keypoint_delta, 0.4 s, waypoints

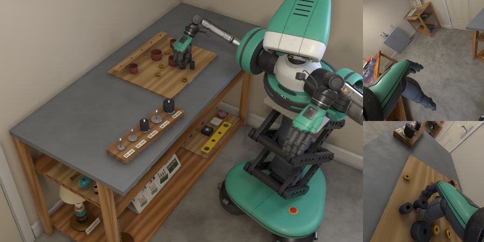R 15 1294 1872, 0 100 1, -73 1 -69, 26, tips 16 27 124, 24 68 125, 6 67 126, -10 40 63, -21 39 57. L 380 1029 1051, 0 100 0, 73 0 69, 96, tips 15 12 123, 21 -106 124, 4 -106 125, -13 -107 122, -28 -104 102. Base. Camera 1337, 0 67 74, 100 -1 0

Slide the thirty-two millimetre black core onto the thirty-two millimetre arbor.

R496478489489501490511501511t500511498i499496499m500494498r500500495l500500496 L500500500 B500500500
